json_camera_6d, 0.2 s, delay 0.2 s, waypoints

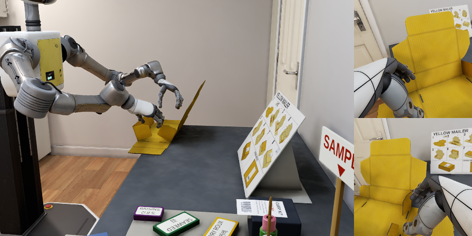R -113 12 1520, 13 59 80, 98 5 -20, 56, tips 13 15 134, 25 87 135, 6 87 135, -11 88 131. L -43 -64 1796, -9 97 -21, -98 -5 20, 72, tips 12 -8 135, 25 -96 136, 6 -98 135, -11 -97 131. Base. Camera 1275, -1 -97 -26
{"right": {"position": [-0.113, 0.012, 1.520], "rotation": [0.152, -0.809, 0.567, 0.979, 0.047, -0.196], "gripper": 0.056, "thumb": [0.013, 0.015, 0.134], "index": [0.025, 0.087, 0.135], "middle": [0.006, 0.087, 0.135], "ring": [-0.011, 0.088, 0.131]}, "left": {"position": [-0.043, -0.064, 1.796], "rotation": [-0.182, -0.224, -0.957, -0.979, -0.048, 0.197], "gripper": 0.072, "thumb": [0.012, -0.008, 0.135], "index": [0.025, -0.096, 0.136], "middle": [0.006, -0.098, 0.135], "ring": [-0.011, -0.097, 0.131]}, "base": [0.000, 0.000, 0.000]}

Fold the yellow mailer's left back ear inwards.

{"right": {"position": [-0.105, -0.004, 1.570], "rotation": [0.184, -0.470, 0.863, 0.982, 0.046, -0.184], "gripper": 0.067, "thumb": [0.011, 0.008, 0.134], "index": [0.025, 0.094, 0.135], "middle": [0.006, 0.094, 0.135], "ring": [-0.011, 0.095, 0.131]}, "left": {"position": [0.056, -0.052, 1.850], "rotation": [-0.120, -0.621, -0.775, -0.980, -0.050, 0.191], "gripper": 0.058, "thumb": [0.013, -0.014, 0.134], "index": [0.025, -0.085, 0.135], "middle": [0.006, -0.087, 0.135], "ring": [-0.011, -0.087, 0.131]}, "base": [0.000, 0.000, 0.000]}
